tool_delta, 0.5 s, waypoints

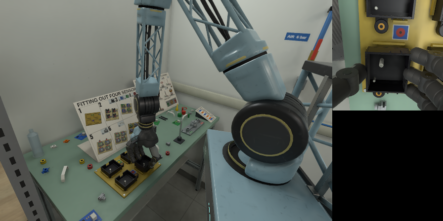R -57 529 572, 0 100 0, -80 0 60, 52, tips 0 -41 175, 30 38 178, 0 34 178, -30 38 178. Base. Camera 584, 3 43 90, 100 -8 0

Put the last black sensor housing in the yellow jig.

R499501508499502500485t500519495i500488498m500491498r500488498 B500500500
